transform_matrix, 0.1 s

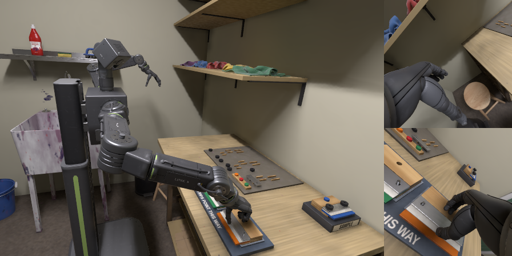R 416 -618 56, 1 1 -100, 100 -5 1, 38, tips 13 14 105, 20 64 105, 5 64 106, -9 33 53, -19 33 47. L 378 448 373, 0 0 -100, -100 0 0, 81, tips 13 10 103, 18 -89 104, 3 -90 105, -11 -90 102, -24 -88 86. Base. Camera 27 -1065 559, 39 87 -31, 92 -40 6
right matrix: 0.048 0.999 0.013 0.416 0.999 -0.048 0.012 -0.618 0.012 0.013 -1.000 0.056; gripper: 0.038; thumb: 0.013 0.014 0.105; index: 0.020 0.064 0.105; middle: 0.005 0.064 0.106; ring: -0.009 0.033 0.053; little: -0.019 0.033 0.047
left matrix: 0.000 -1.000 -0.002 0.378 -1.000 0.000 -0.001 0.448 0.001 0.002 -1.000 0.373; gripper: 0.081; thumb: 0.013 0.010 0.103; index: 0.018 -0.089 0.104; middle: 0.003 -0.090 0.105; ring: -0.011 -0.090 0.102; little: -0.024 -0.088 0.086
base: 0.000 0.000 0.000

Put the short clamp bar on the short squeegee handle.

right matrix: 0.048 0.999 0.014 0.425 0.999 -0.048 0.012 -0.609 0.012 0.013 -1.000 0.085; thumb: 0.013 0.013 0.105; middle: 0.005 0.065 0.106; ring: -0.009 0.032 0.054; little: -0.018 0.033 0.048
